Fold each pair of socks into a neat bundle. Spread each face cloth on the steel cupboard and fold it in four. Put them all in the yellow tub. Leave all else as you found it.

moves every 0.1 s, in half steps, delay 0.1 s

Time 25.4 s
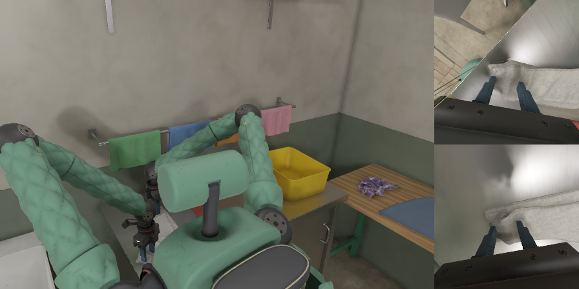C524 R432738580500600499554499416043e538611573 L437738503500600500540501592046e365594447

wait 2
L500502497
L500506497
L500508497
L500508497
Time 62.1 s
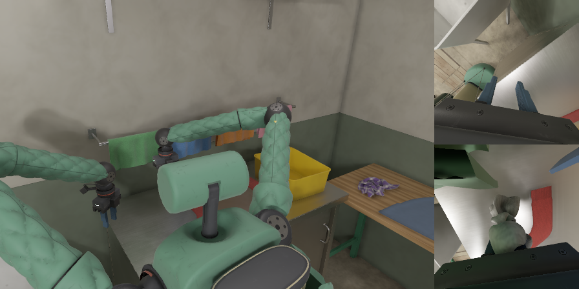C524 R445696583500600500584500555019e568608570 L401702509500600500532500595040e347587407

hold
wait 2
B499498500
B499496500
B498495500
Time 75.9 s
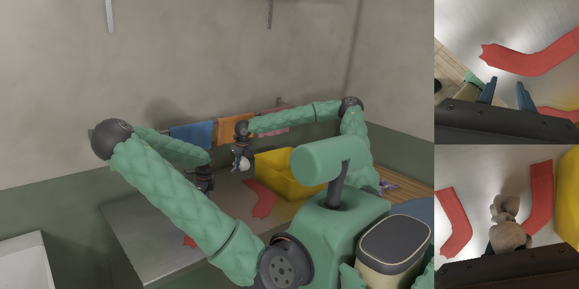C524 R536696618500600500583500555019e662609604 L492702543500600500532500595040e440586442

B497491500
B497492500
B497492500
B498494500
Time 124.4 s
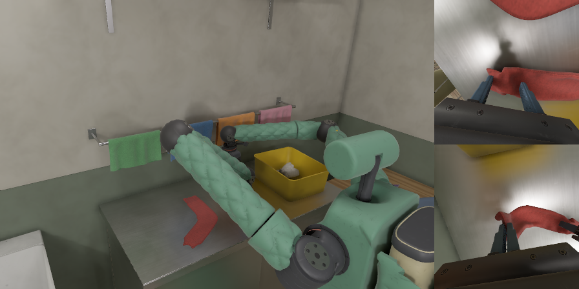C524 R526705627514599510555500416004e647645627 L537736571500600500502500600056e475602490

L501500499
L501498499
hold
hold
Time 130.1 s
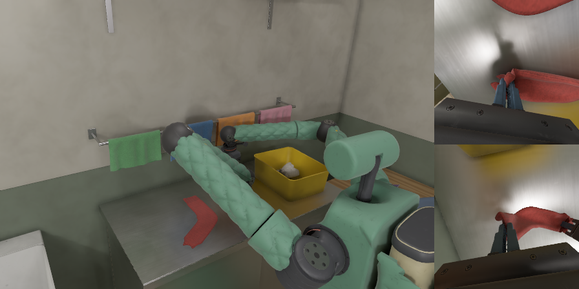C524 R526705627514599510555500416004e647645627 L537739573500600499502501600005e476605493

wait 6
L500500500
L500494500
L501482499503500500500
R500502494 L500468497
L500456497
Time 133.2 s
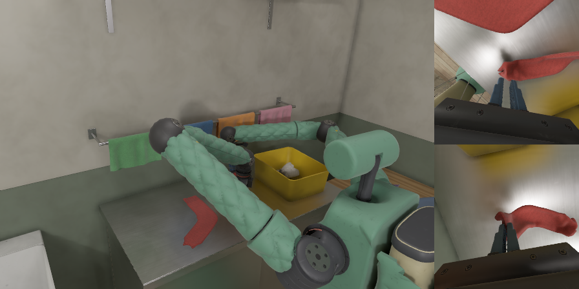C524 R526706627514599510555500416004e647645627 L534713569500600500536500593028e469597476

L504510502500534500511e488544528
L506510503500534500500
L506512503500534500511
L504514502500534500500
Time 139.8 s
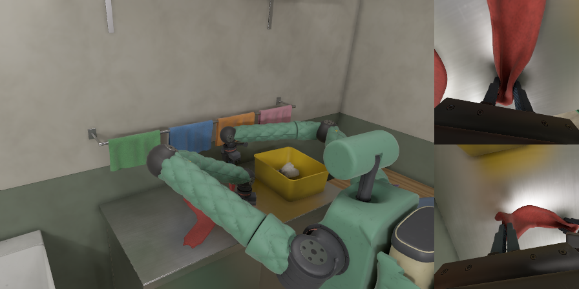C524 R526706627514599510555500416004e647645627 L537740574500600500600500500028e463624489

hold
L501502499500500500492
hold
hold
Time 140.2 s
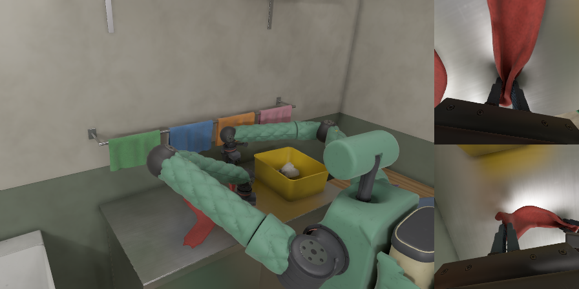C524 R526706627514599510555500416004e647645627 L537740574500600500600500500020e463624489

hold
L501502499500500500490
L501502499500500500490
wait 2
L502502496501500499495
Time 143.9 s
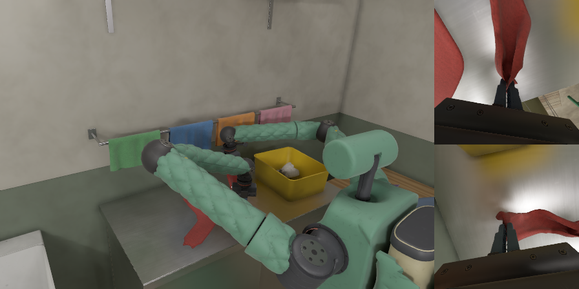C524 R526706627514599510555500416004e647645627 L536724569501600498600499495004e461616480

R498498491 L481384477506510503500e489488464
R493496490 L476402471504512502500e486498464
R485494487 L470426465504512502500e483504464
R502500496 L499468496500500500500e499530520
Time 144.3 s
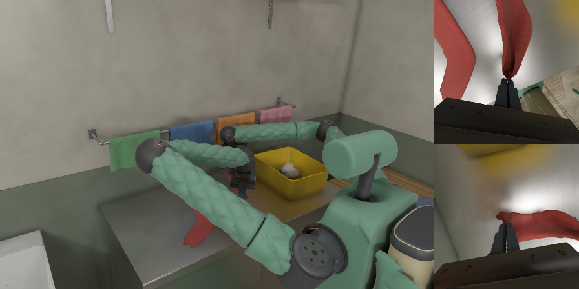C524 R525705627514599509554500416004e647645627 L533712564501600498599499486002e458612471

L510500499499496499500e503544541
R508510506 Le500548544
Le499532523
Le500530524
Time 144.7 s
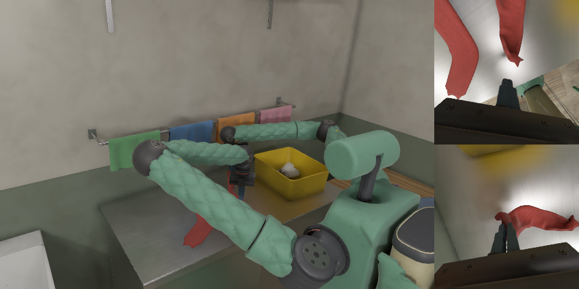C524 R526705626514599510554500416004e646645627 L533707563501600498599499486000e457612469

L502534496e500528524
hold
L502512493
hold
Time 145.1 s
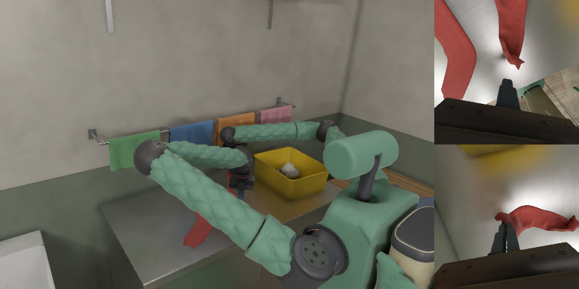C524 R526706626514599509554500416004e647645627 L533712563501600497599499486000e458612471

hold
hold
hold
hold
hold
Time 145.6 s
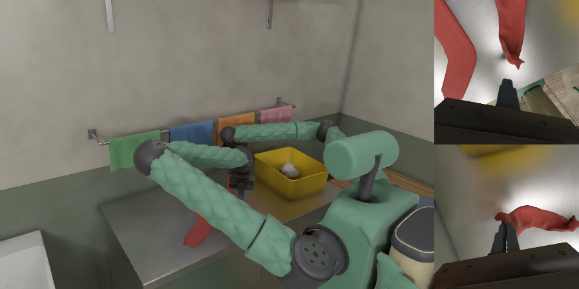C524 R526705626514599509554500416004e647645627 L533712563501600498599499486000e458612471

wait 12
R500498497
R500492494
R502482490
R503468483500500503500
R505456476498500504500
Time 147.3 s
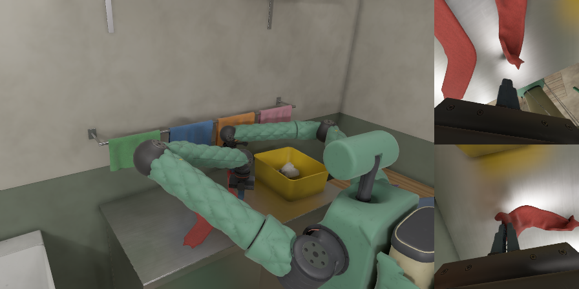C524 R526704626514599509554500416004e647644627 L533712563501600498599499486000e458612471

R507450475497500506500
R507448475496500504500
R507448475497500503500e478492496
R505446473497500503500e478490496
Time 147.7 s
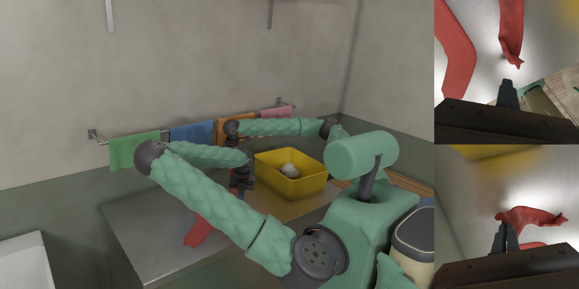C524 R527694622511599508554500416004e650642627 L533711563501600498599499486000e458612471

R505446473498500504500e479496498
R505448473497500506500e479498498
R507448475e479498498
R505452476497500503500e476498498
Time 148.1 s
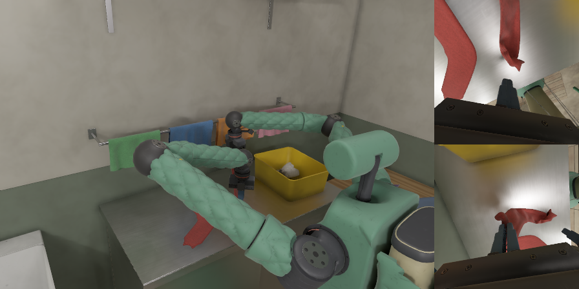C524 R529683617508600506554501416004e652636626 L533712563501600498599499486000e458612471

R504464480497500503500
R502476487
R502488493
hold
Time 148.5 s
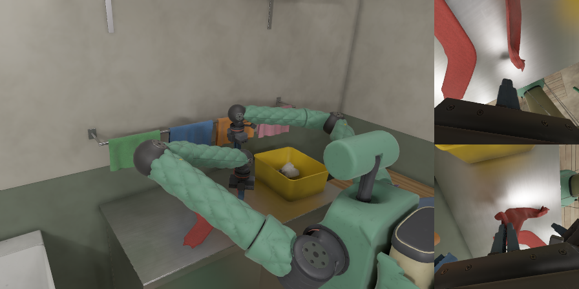C524 R530675613506600504554500416004e653633625 L533711563501600498599499486000e458612471

hold
R499500496
hold
hold
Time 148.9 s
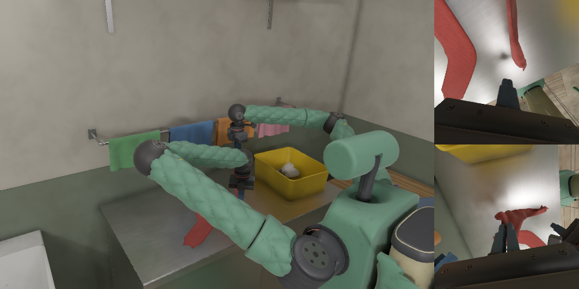C524 R530674613506600504554500416004e653633625 L533711563501600498599499486000e458612471

hold
R500496494
R500492494
R500488494
R499488493
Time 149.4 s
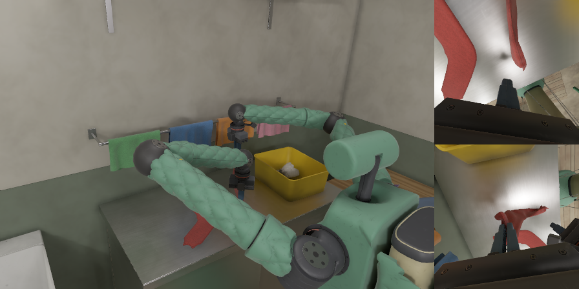C524 R530673613506600504554500416004e653633625 L533711563501600498599499486000e458612471

R499488493
R499488493
R500488494
R502488493
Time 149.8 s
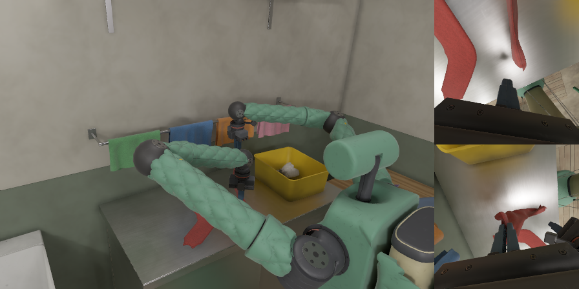C524 R530671613506600504554500416004e653632625 L533711563501600498599499486000e458612471

R500488492
R500488492e472502499
R499488493e473496498
R499488493e473496498
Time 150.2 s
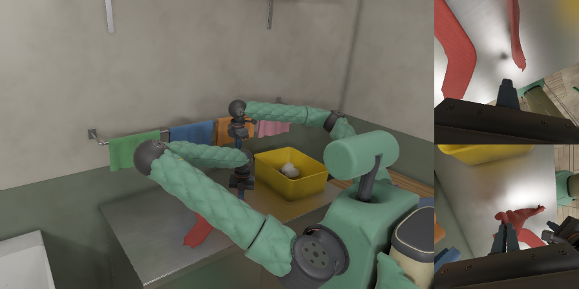C524 R530669612506600504554500416004e653629624 L533711563501600498599499486000e458612471

R499488493e472502499
R500488494e472504499
R502488493e473500498
R500488492e473500498
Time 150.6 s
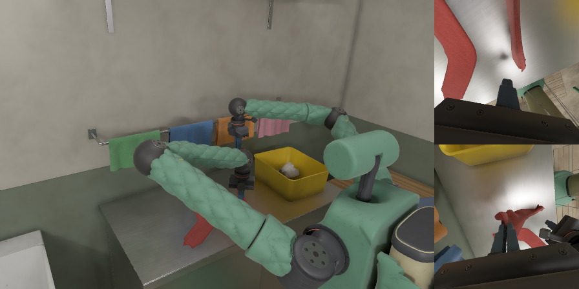C524 R530666611506600504554500416004e654627623 L533711563501600498599499486000e458612471

R500486492e469502499
R499486493e470506500
R499486493
R500488494
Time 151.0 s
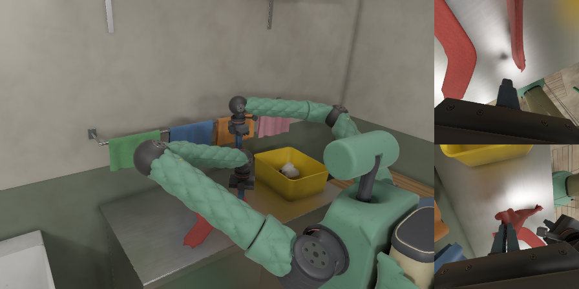C524 R530664611506600504554500416004e654623622 L533711563501600498599499486000e458612471

R500488494
R499488493
R500488492e469502499
R500488492e472494496
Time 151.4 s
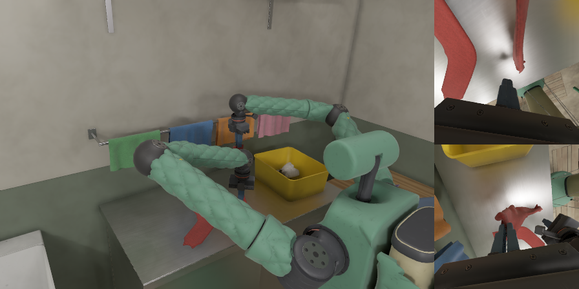C524 R530661610506600504554500416004e654621622 L533711563501600498599499486000e458612471

R500488492e470498497
R499486493e469502499
R500488494e469502499
R500488494e469502499
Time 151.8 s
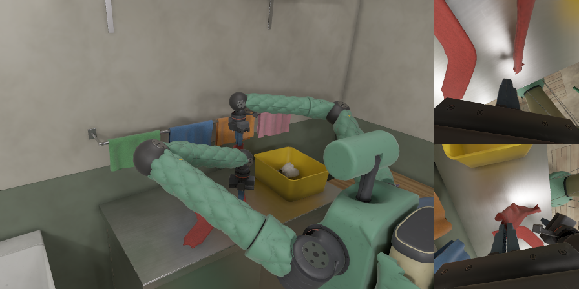C524 R531659609506600504554500416004e654618621 L533711563501600498599499486000e458612471

R499488493e469502499
R499486493e470504500
R500486492
R502486493
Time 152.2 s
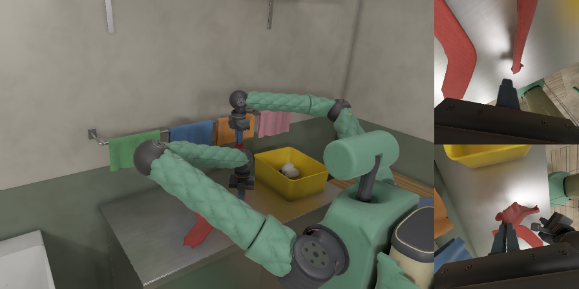C524 R531657609506600504554500416004e655615619 L533711563501600498599499486000e458612471

R500488494
R500488494
R499486493
R500486492
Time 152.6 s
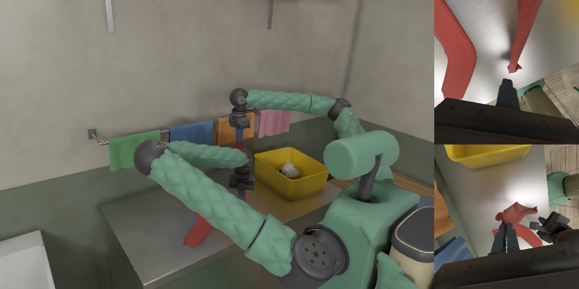C524 R531654608506600504554500416004e655614619 L533711563501600498599499486000e458612471

R500486492
R500488494
R500486494e469504499
R500486494e470498497
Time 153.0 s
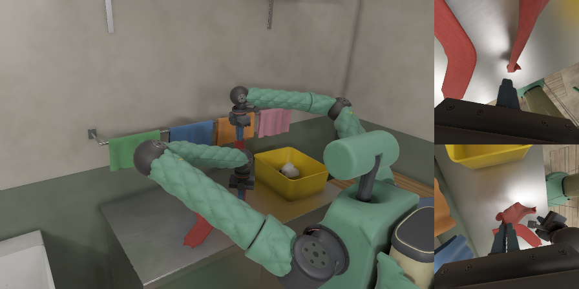C524 R531652607506600504554500416004e655613619 L533711563501600498599499486000e458612471

R500486492e470498497
R500486492e469500499
R500504497e467524509 L499502496
hold
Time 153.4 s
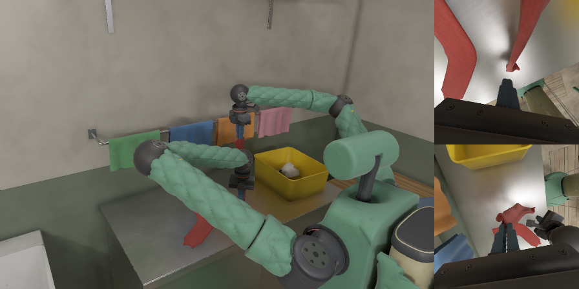C524 R531649607506600504554500416004e655610617 L533711563501600498599499486000e458612471

hold
hold
hold
hold
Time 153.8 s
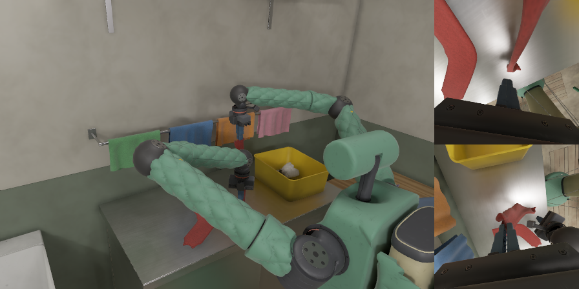C524 R531651607506600504554500416004e655611618 L532712563501600498599499486000e457612470

hold
hold
R499506501 L503500497500498500510
R498516504 L504502496500498500516
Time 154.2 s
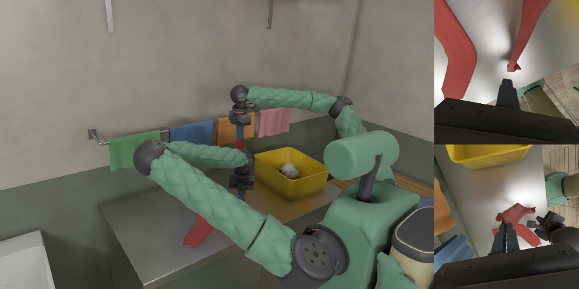C524 R531651607506600504554500416004e655611618 L532712563501600498599499486000e457612470

R498532507 L506504497501496501500
R498546510 L509506498503492500514
R497554514 L510506499503490500500
R497558517 L510510499503490500513
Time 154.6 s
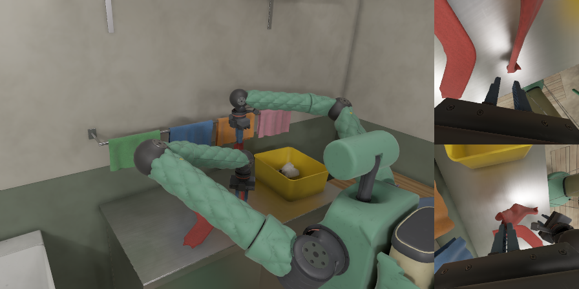C524 R531657609506600504554500416004e655615619 L534712563501600499599499489030e458612471

R495556518e470542514 L508512500501490501500
R495556518e468540513 L508514500501486501515
R494554520e466542513 L508516503501480501500
R493556522e466544513 L508520506503476500514
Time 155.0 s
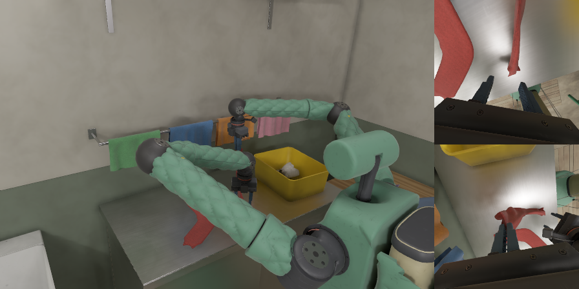C524 R530669614506600504554500416004e655620621 L535715564500600500600500498058e459612473

R491554525e463544513 L508524506501474499500
R491554525e461544511 L507530507500474500512
R491556522e461546511 L505534509500476500500
R491554522e463544510 L504534507500480500500
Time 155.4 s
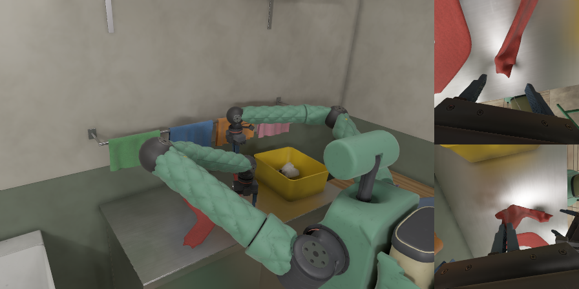C524 R528681620506600504554500416004e654626623 L537720565500600500599500516084e461613477

R491550519e460542510 L502536509500488500500
R494546517e461540508 L500540508
R495536513 L498534504
R497526506 L499522501
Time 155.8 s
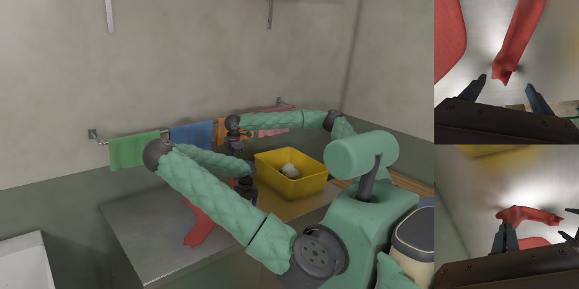C524 R526693625506600504554500416004e652632625 L537729568500600499597500526084e462617482

R497510500 L500508500
L501502499
hold
hold
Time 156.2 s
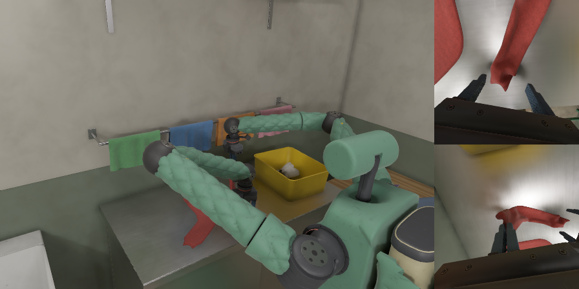C524 R526696626506600504554500416004e652632625 L537731569500600500597500526084e462618483

hold
hold
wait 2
L501510499
L501518501
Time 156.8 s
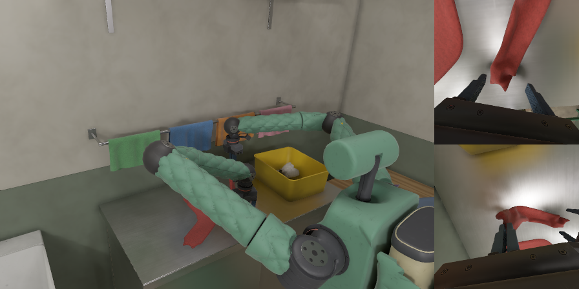C524 R526696626506600504554500416004e652632625 L537731569500600500597500526084e462618483

L498528504e498540524
L498532504501500499504e498542524
L500530503
L499524501
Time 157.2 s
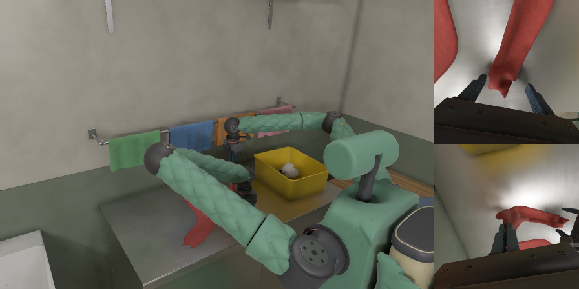C524 R526695626506600504554500416004e652632625 L536736570500600500597500526085e462621485

hold
hold
L501500499501500501488
hold
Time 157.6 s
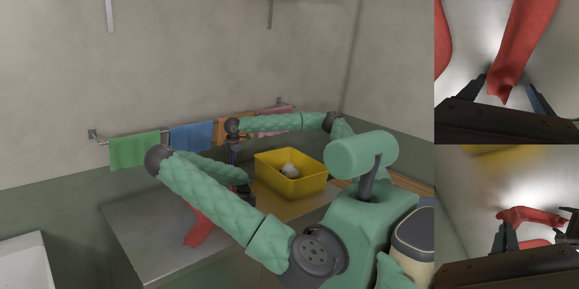C524 R526696626506600504554500416004e652632625 L536739570500600500597500526088e462622486

L503500497
hold
L501500499500500500487
hold
